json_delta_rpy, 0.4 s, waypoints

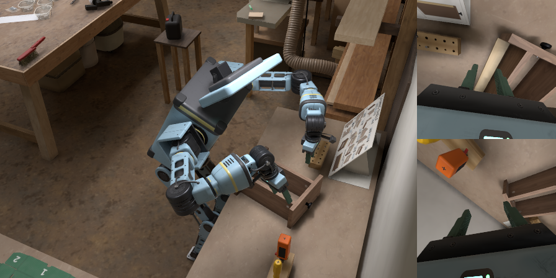R 500 -308 1088, 39 10 -92, -80 53 -28, 74. L 525 58 954, 2 1 -100, -10 -99 -1, 38. Base. Camera 726 -1304 2312, -34 65 -68, 90 42 -5

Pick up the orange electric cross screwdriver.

{"right": {"position": {"x": 13.1, "y": -27.7, "z": -9.4}, "rotation": {"roll": 7.1, "pitch": 9.5, "yaw": -30.1}}, "left": {"position": {"x": 0.2, "y": -0.1, "z": 0.1}}, "base": {"forward": -0.2, "left": 0.2, "turn_left": 0.0}}
